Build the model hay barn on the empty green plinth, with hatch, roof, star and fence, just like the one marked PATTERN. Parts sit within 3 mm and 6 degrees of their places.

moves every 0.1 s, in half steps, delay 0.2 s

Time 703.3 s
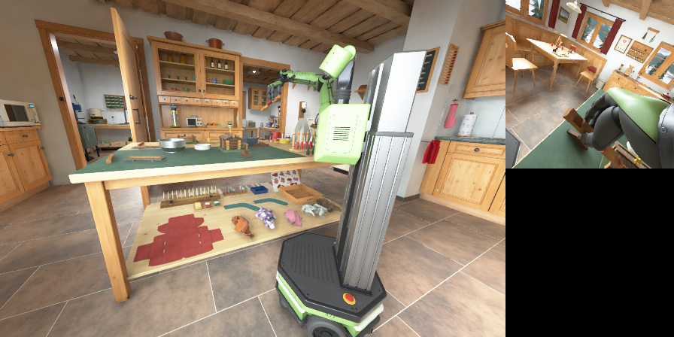C515 R539461544498597476422484440015t515531624i524560625m506561625r490543556e616439540

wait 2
R500500500
hold
B500500502
B500500509
B500500519
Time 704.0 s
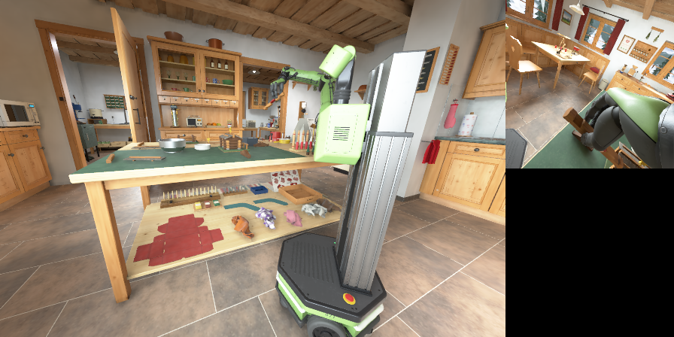C515 R542459542500597475423484439015t515531624i524560625m506561625r490543556e619438539

B500500530
B500500539
R499500497 B500500548
B500500556
R499500497 B500500564
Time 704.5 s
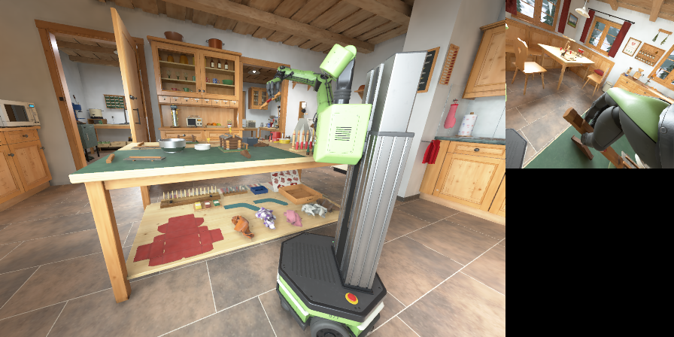C515 R534459537502597475428484433015t515531624i524560625m506561625r490543556e610438539

B500500570
B500500575
R498500499 B500500579
B500500582
R499500497 B500500584
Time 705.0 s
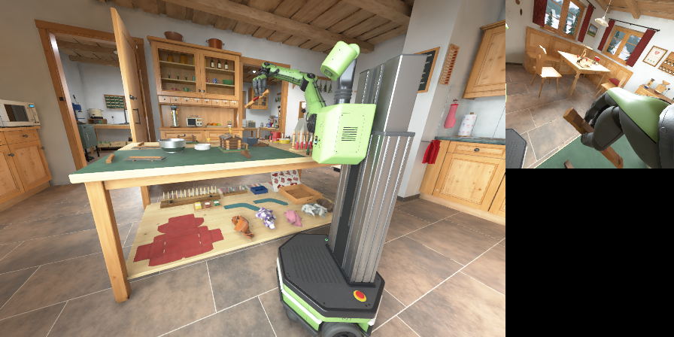C515 R510459514508597477448484416015t515531624i524560625m506561625r490543556e580438535

B500500584
B500500583
B500500581
B500500578
B500500572
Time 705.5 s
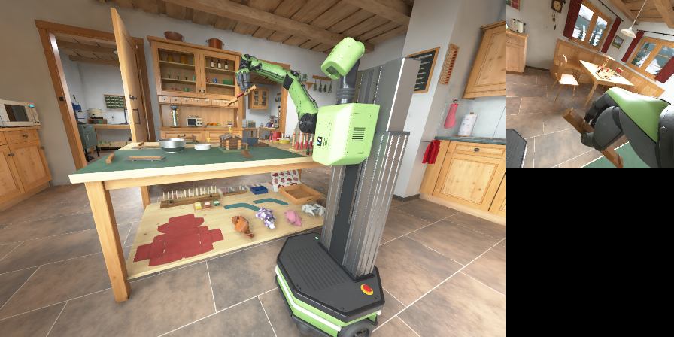C515 R491459480515597480475485404015t515531624i524560625m506561625r490543556e552438522

Ri498489496 B500500567
B500500560
B500500553
R499498502 B500500544
B500500535
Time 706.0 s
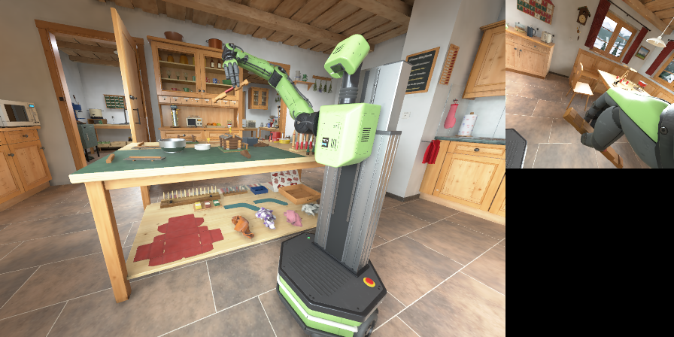C515 R484459450519597485499485401015t515530624i524560625m506561625r490543556e533438506

B500500525
B500500515
R502498501
hold
hold
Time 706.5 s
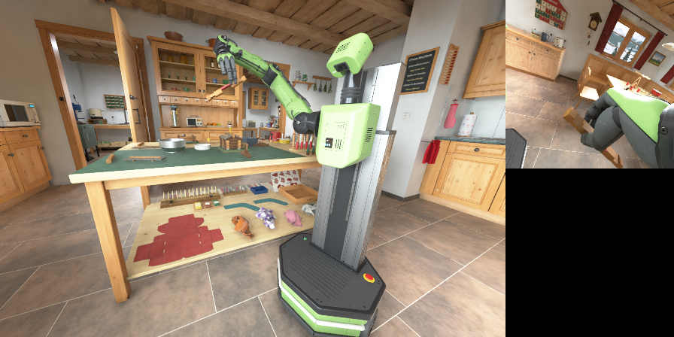C515 R482459438521597487509485402015t515530624i524560625m506560625r490543556e528438500

R500500500
hold
hold
hold
B503500499
B508500498
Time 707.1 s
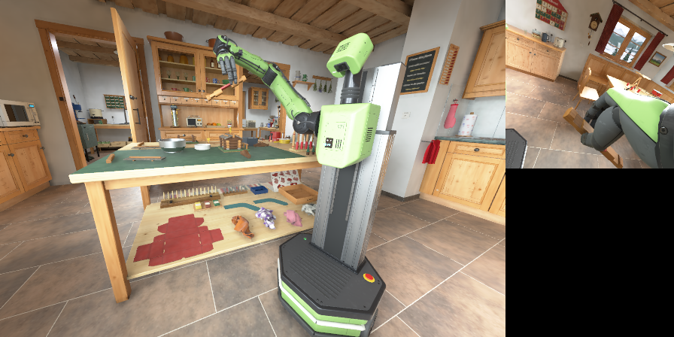C515 R483459438521597487509484402015t515530624i524560625m506560625r490543556e528438500

B513500497
B518500496
B523500494
B528500493
B532500491
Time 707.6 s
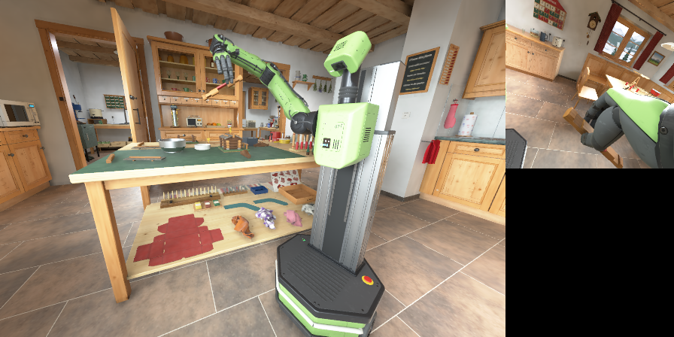C515 R477459435521597486508484402015t515530624i524560625m506560625r490543556e523438496

B537500490
B541500489
B545499488
B549499487
B553499487
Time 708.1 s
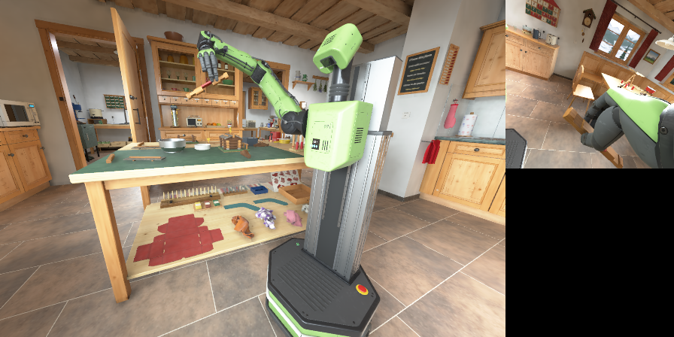C515 R464459428520597486505484401015t515530624i524560625m506560625r490543556e513438489

B557499488
B561499486
B564499485
B566499484
B569499483
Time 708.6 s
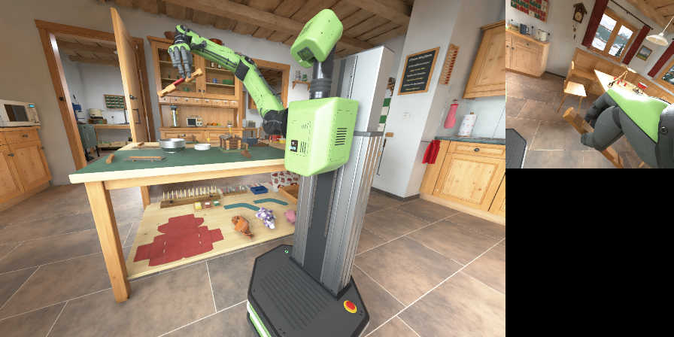C515 R438459416519597485499484401015t515530624i524560625m506560625r490543556e488438473

B571499482
B573499481
B574499481
B576499481
B578499481
